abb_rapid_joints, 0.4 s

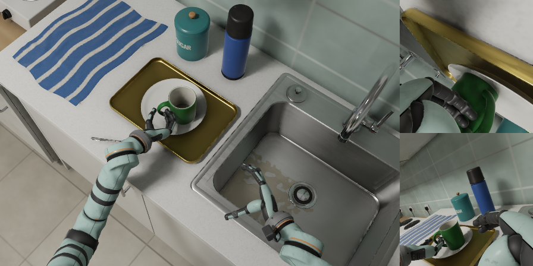R joints 98 54 -71 104 96 -20 87, 521 82 193, -29 88 -38, 95 32 3, 81, tips 13 -24 96, 17 103 96, 4 103 98. L joints 34 26 18 112 43 -78 -77, 624 400 74, 78 62 -12, -55 76 35, 21, tips 13 -22 105, 18 -55 106, 3 -56 105. Torso joints 184. Camera 206 -46 1088, 38 28 -88, 61 -79 2
T_ROB_R: MoveAbsJ [98.2,53.8,-71.4,103.9,95.7,-20.0,86.6], vmax, fine, tool0;
T_ROB_R: g_MoveTo 80.6;
T_ROB_R: Set_thumb [12.9,-23.9,95.6];
T_ROB_R: Set_index [17.4,102.7,96.2];
T_ROB_R: Set_middle [3.6,102.7,97.5];
T_ROB_L: MoveAbsJ [33.9,25.9,18.1,112.1,43.1,-78.1,-77.1], vmax, fine, tool0;
T_ROB_L: g_MoveTo 20.7;
T_ROB_L: Set_thumb [12.6,-22.1,104.6];
T_ROB_L: Set_index [17.8,-54.8,105.6];
T_ROB_L: Set_middle [3.1,-55.9,105.0];
Set_torso [184.5];

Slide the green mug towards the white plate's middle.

T_ROB_R: Set_thumb [12.8,-24.1,95.5];
T_ROB_R: Set_index [17.4,102.6,96.2];
T_ROB_R: Set_middle [3.7,102.4,97.5];
T_ROB_L: MoveAbsJ [34.4,26.5,18.1,110.8,43.0,-77.3,-77.8], vmax, fine, tool0;
T_ROB_L: g_MoveTo 20.1;
T_ROB_L: Set_thumb [12.6,-23.7,104.6];
T_ROB_L: Set_index [17.7,-55.7,105.4];
T_ROB_L: Set_middle [4.1,-55.7,105.4];
